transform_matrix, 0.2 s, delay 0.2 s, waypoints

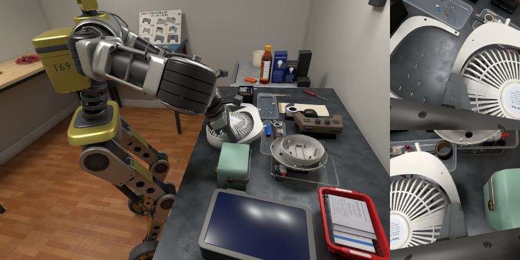R 407 -255 815, 45 -18 -87, -34 -94 1, 0. L 458 -69 816, 57 -10 -82, -19 -98 -2, 0. Base. Camera 160 -799 1271, 17 80 -57, 96 -26 -8
right matrix: 0.824 -0.342 0.452 0.407 -0.293 -0.940 -0.178 -0.255 0.485 0.014 -0.874 0.815; gripper: 0.000
left matrix: 0.800 -0.191 0.568 0.458 -0.166 -0.981 -0.097 -0.069 0.576 -0.017 -0.817 0.816; gripper: 0.000
base: 0.000 0.000 0.000

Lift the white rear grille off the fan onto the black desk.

right matrix: 0.830 -0.338 0.445 0.407 -0.298 -0.941 -0.159 -0.251 0.472 0.000 -0.881 0.829
left matrix: 0.801 -0.201 0.564 0.453 -0.167 -0.980 -0.112 -0.073 0.575 -0.004 -0.818 0.829
